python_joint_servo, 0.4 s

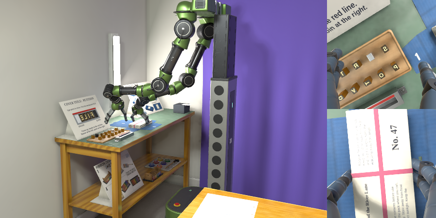R joints -38 17 59 -47 -60 -133, 522 -19 23, 1 -40 -92, -100 -2 0, 92, tips 0 -55 145, 12 55 147, -12 55 147. L joints 13 18 69 37 -108 40, 573 241 88, 23 -15 -96, -59 -80 -1, 126, tips 0 75 145, 12 -74 147, -12 -74 147. Torso joints 718. Base. Camera -692 2249 618, 40 -90 -19, -91 -41 1
right.servo_j([-0.665, 0.294, 1.021, -0.815, -1.049, -2.315])
right.gripper.move(0.092)
right.move_thumb(0.000, -0.055, 0.145)
right.move_index(0.012, 0.055, 0.147)
right.move_middle(-0.012, 0.055, 0.147)
left.servo_j([0.224, 0.320, 1.213, 0.645, -1.890, 0.702])
left.gripper.move(0.126)
left.move_thumb(0.000, 0.075, 0.145)
left.move_index(0.012, -0.074, 0.147)
left.move_middle(-0.012, -0.074, 0.147)
torso.move(0.718)
base.move(0.000, 0.000, 0.000)

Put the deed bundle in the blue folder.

right.servo_j([-0.666, 0.296, 1.016, -0.816, -1.045, -2.311])
right.gripper.move(0.104)
right.move_thumb(0.000, -0.062, 0.145)
right.move_index(0.012, 0.062, 0.147)
right.move_middle(-0.012, 0.062, 0.147)
left.servo_j([0.224, 0.320, 1.212, 0.645, -1.889, 0.702])
